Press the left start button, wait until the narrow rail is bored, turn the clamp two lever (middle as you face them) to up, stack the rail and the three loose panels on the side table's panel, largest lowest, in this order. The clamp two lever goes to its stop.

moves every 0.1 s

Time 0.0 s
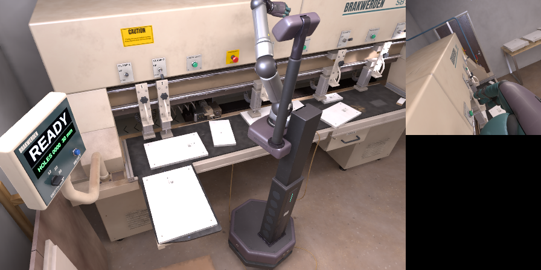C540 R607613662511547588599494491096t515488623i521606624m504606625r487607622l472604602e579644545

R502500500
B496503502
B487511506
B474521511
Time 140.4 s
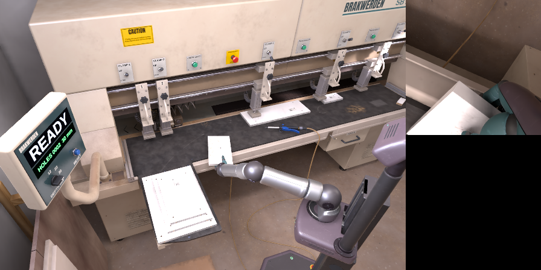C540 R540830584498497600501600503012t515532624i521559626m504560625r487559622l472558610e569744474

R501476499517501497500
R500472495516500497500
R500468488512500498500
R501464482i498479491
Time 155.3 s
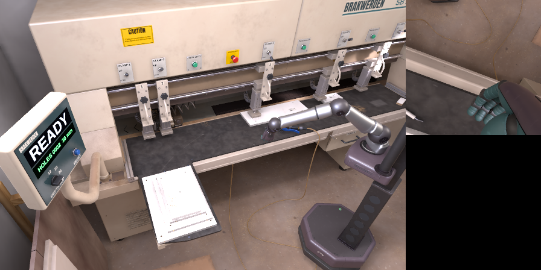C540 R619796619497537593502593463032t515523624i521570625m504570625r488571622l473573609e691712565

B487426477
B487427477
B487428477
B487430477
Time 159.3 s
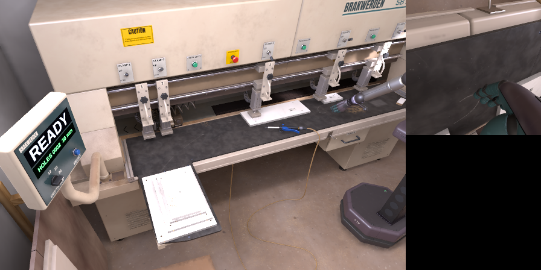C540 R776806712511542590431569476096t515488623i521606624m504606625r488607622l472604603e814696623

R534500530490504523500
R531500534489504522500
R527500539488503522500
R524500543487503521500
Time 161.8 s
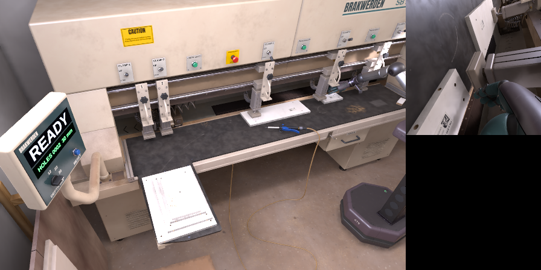C540 R789813777478582553406496467096t515488623i521606624m504606625r488607622l472604603e836717692

hold
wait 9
R500500502
R495505514
R490510528
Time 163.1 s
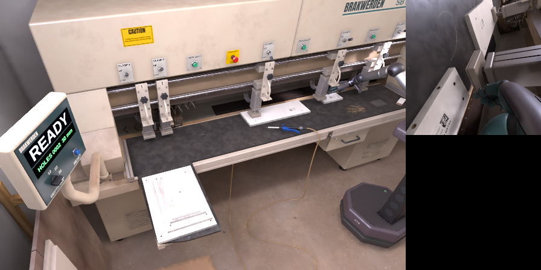C540 R788814778478582553406496467096t515488623i521606624m504606625r488607622l472604603e836718693

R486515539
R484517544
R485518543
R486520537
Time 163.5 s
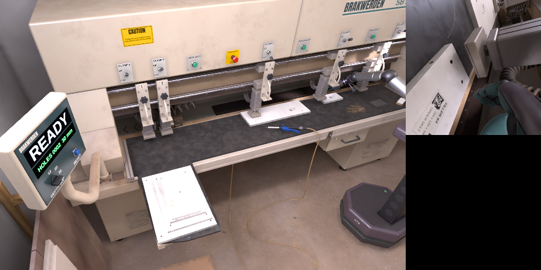C540 R782820793478582553406496467096t515488623i521606624m504606625r488607622l472604603e835734699

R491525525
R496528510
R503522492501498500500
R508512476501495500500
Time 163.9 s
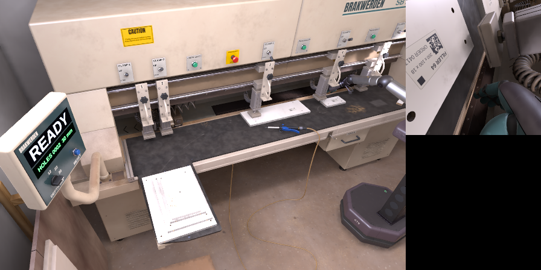C540 R781828796478582553406496466096t515488623i521606624m504606625r488607622l472604603e837747703

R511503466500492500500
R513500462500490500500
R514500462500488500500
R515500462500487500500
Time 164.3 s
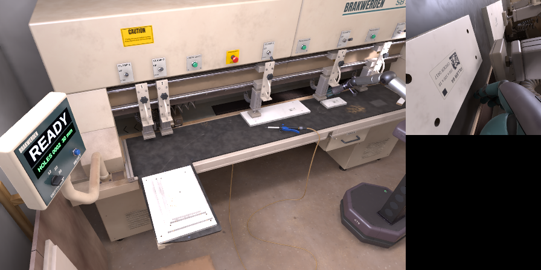C540 R785828784472582551410497456096t515488623i521606624m504606625r488607622l472604603e836738701

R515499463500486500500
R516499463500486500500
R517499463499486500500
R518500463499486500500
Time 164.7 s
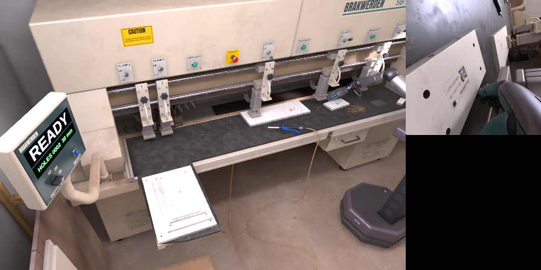C540 R790828773465582546418497443096t515488623i520606624m504606625r488607622l472604603e837731699

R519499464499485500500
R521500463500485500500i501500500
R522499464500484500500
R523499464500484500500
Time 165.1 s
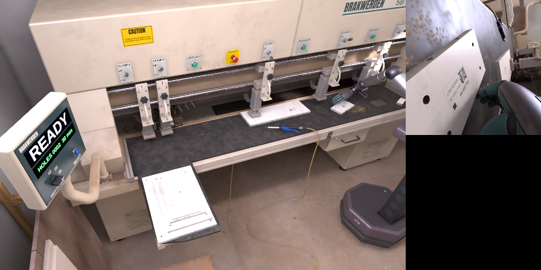C540 R796828761458582539428497430096t515488623i521606624m504606625r488607622l472604603e839726698

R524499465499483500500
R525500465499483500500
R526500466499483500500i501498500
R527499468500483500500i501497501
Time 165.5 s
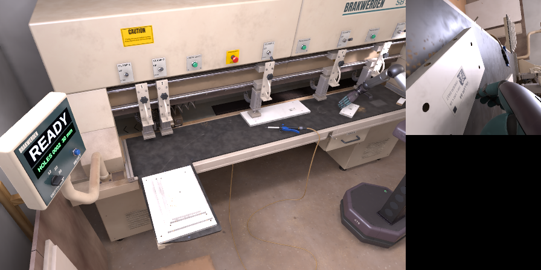C540 R804828750451582531442496418096t515488623i521604624m504606625r488607622l472604603e841723698

R529499469500483500500i500495502e509494501
R530500470500483500500
R530500471500482500500i500495501
R531500472500482500500
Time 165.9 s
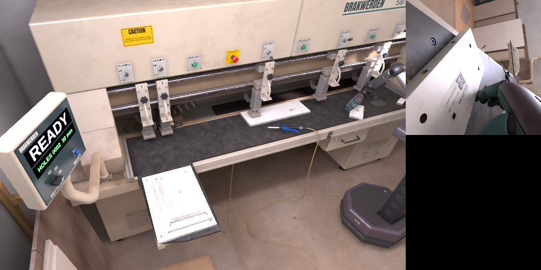C540 R812828742447582522457496410096t515488623i520600626m504606625r488607622l472604603e843721698

R532500473500481499500
R533500475500481499500i501497501
R534500476500481500500
R534500478500481500500i501496501
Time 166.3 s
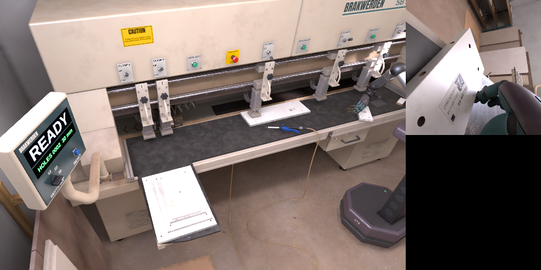C540 R823828733443582510479496402096t515488623i520596627m504606625r488607622l472604603e845720698

R533500480500482500500i501498501
R531500482500483500500
R528500485500485500500i501501500
R525500488500487499500i501502499
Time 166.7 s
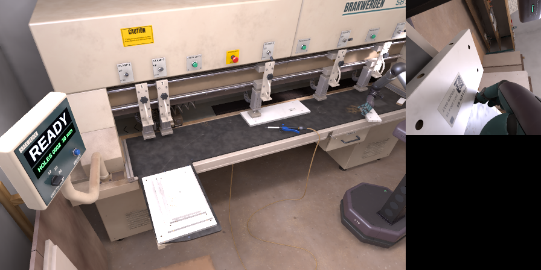C540 R833828727442582499497496400096t515488623i520595627m504606625r488607622l472604603e846720699

R517500492500491499500i501504499
R510500495i501504499
hold
Ri501502499
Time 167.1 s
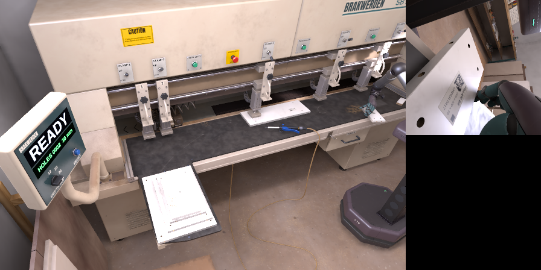C540 R836828726443582495503496400096t515488623i521599626m504606625r488607622l472604603e846720699

hold
Ri501500500
R499500500i500498501
R494499500i500497501
